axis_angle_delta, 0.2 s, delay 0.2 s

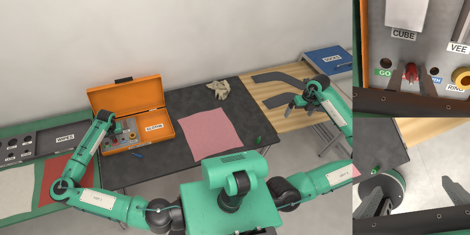R 430 -500 233, -1 0 -100, -10 -100 0, 110. L 568 450 39, 0 1 -100, 13 -99 -1, 27. Base. Camera -169 224 1142, 60 -10 -79, -17 -98 0

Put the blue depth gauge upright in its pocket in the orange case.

right position: 0.0 0.0 0.0
left position: 0.0 0.0 5.5; rotation: 0.00 0.00 -1.00 22.5; gripper: 4.0
base: 0.0 0.0 0.0
